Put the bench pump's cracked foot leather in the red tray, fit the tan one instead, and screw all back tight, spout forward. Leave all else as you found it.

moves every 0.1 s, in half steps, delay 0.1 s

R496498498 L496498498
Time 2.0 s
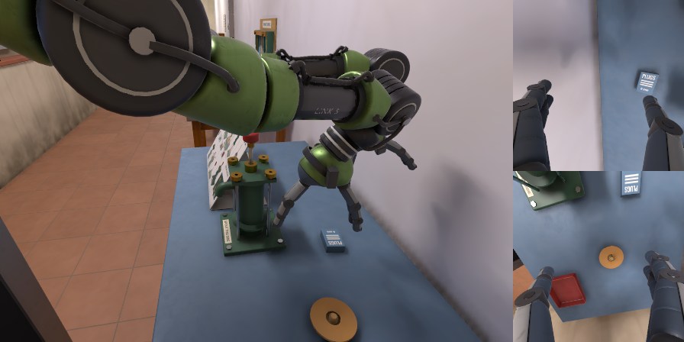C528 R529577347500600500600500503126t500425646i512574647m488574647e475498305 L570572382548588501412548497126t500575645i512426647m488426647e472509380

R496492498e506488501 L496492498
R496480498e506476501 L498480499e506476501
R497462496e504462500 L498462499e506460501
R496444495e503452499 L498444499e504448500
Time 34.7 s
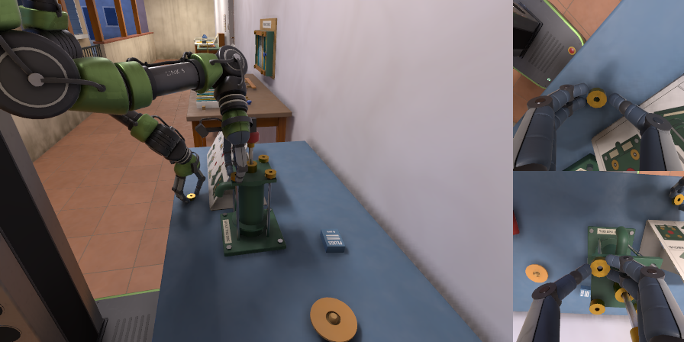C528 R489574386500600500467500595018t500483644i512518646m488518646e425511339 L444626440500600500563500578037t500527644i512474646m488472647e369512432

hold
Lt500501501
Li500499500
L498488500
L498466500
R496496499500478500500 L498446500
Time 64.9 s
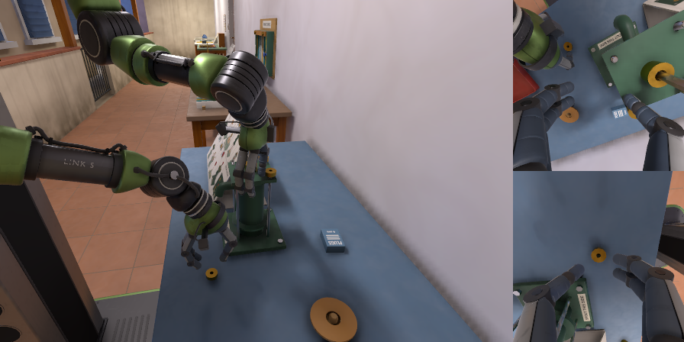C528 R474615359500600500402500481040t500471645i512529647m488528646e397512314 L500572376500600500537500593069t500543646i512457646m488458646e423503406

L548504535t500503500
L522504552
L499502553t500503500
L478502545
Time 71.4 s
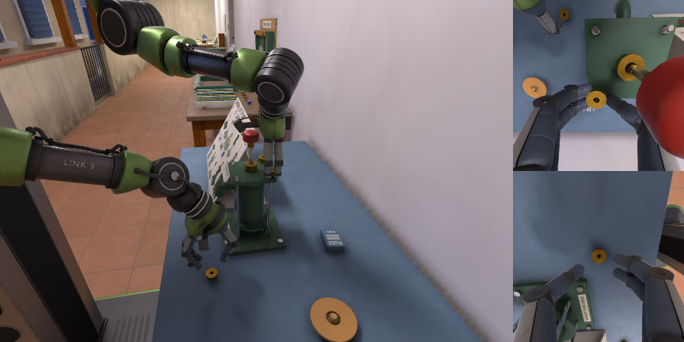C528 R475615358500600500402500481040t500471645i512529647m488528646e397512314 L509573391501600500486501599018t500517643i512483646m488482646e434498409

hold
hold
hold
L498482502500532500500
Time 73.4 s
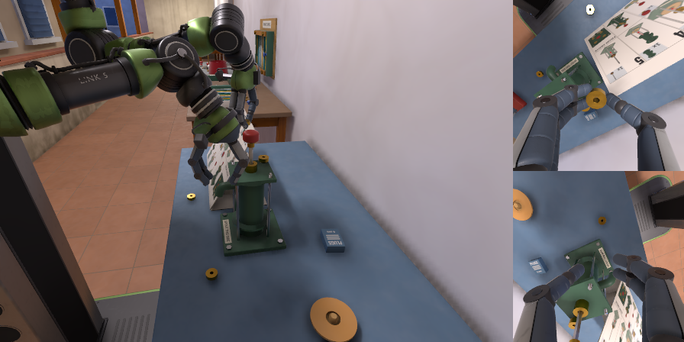C528 R482565374500600500402500518040t500471645i512529647m488528646e403513316 L490556428500600500549500587018t500517643i512483646m488482646e398513429

R564384614500556500500 L396604585502510500500
R574412624500560500500 L394606578502510498500
R584448626500560502500 L391608571500510498500
R580506615500554502500 L390610565500510500500
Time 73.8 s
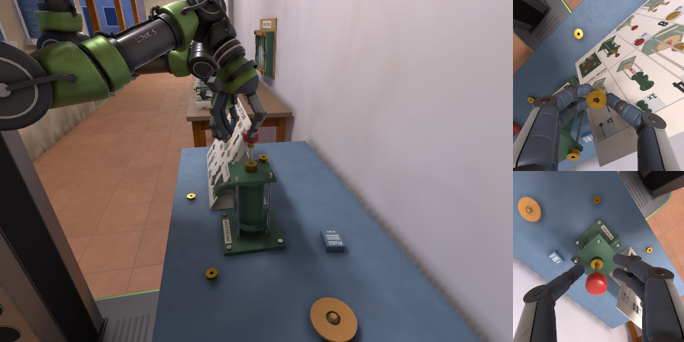C528 R492547392501600501411500546040t500471645i512529647m488528646e421512336 L475573442500600500554500584018t500517643i512483646m488482646e379513431

R572562597500544500500 L390614559500510500500
R548602563500530500500 L391618553502508500500
R528616534500522498500 L392622547502508498500
R510606512500540498500 L400628538502508498500
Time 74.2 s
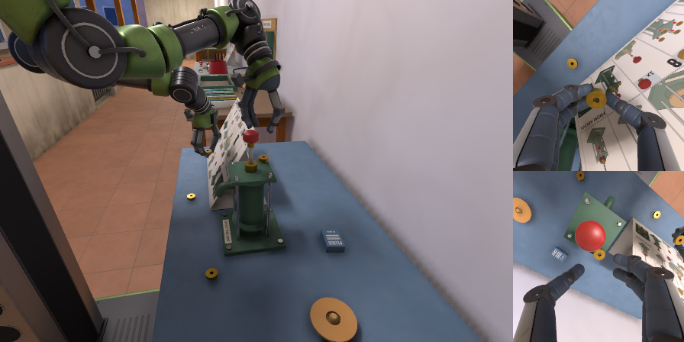C528 R504553409500600500427500568040t500471645i512529647m488528646e436504355 L457592453499600500558501581018t500517643i512483646m488482646e365511428

R500586500502568498500 L410632530500510498500
R498570498502592498500 L432626521
R499558496500598500500 L455614511500506500500
R499540496498574500500 L476588505
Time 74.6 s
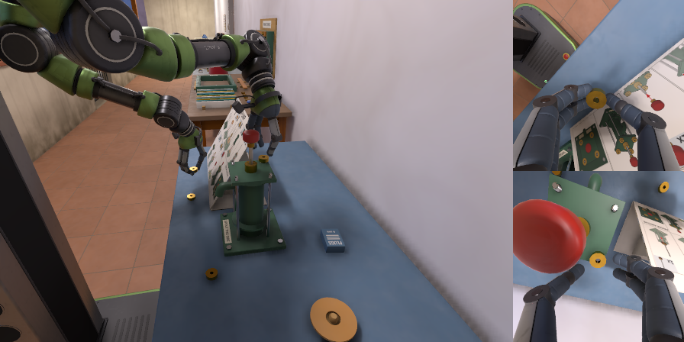C528 R505569411500600501458499591040t500471645i512529647m488528646e444497363 L442615459500600500562500578018t500517643i512483646m488482646e365511423

R499520496 L489562502
L494534499
hold
L496504497
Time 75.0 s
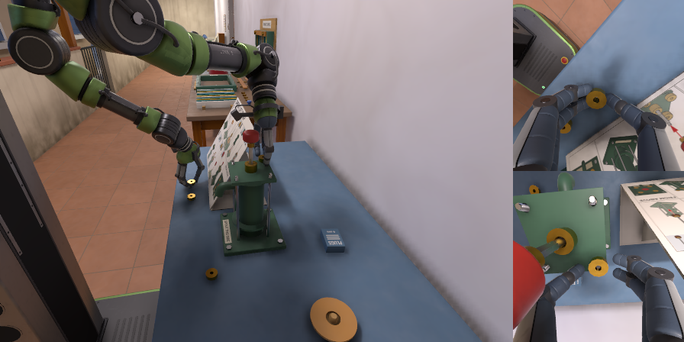C528 R505573411500600499481501598040t500471645i512529647m488528646e447494365 L440626460500600500563500577018t500517643i512483646m488482646e369512424

hold
hold
Lt500474487m500527488
hold
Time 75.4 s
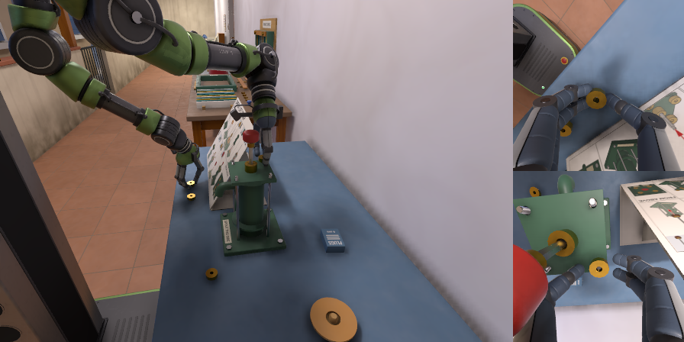C528 R505573410500600499481501598040t500471645i512529647m488528646e447494365 L440626460500600500563500578018t500517643i512483646m488482646e369512424

hold
hold
R497498495 L501498496
L501498496
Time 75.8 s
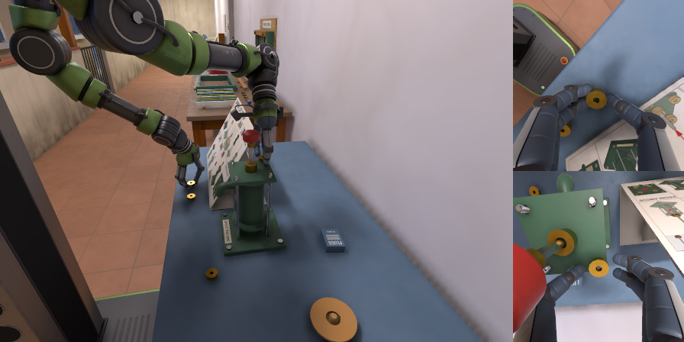C528 R505573410500600499481501598040t500471645i512529647m488528646e447494365 L440626460500600500563500578018t500517643i512483646m488482646e369512424

hold
hold
Rt500504500i500496500m500497500 Lt500480491i500519492m500521492
Rt500512500i500488500m500489500 Lt500493498i500507498m500507498
Rt500512500i500488500m500489500 Lt500501500i500499500m500499500
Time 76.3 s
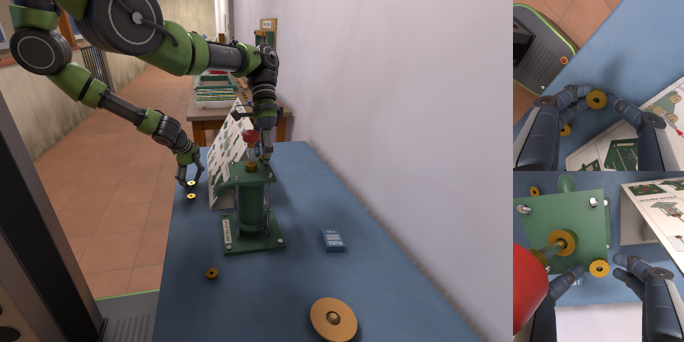C528 R505573410500600499481501598036t500473645i512527647m488527646e447494365 L440626460500600500563500578018t500517643i512483646m488481646e370512424

Rt500505500i500492500 Lt500502500i500498500m500498500
Rt500507497i500495498m500496498 Lt500502500i500497500m500497500
Rt500520490i500486494m500487494 Lt500503500i500496500m500496500
Rt500530483i500478489m500478490 Lt500509501i500492500m500493500
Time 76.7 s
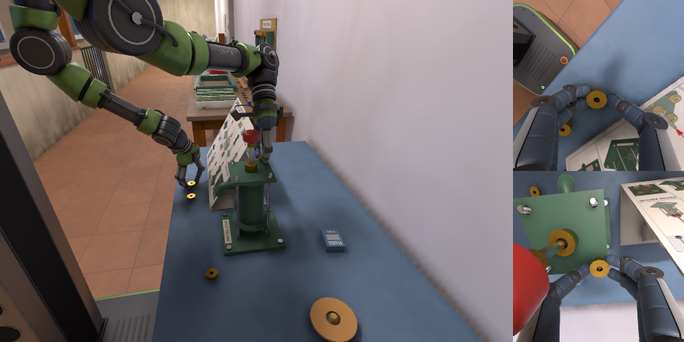C528 R505573410500600499481501598022t500480646i512519647m488519647e447494365 L440626459500600500563500578024t500520644i512480646m488479646e370512424

Rt500530483i500477490m500477490 Lt500508501
Rt500530484i500476490m500476490
Lt500502501
Lt500501501
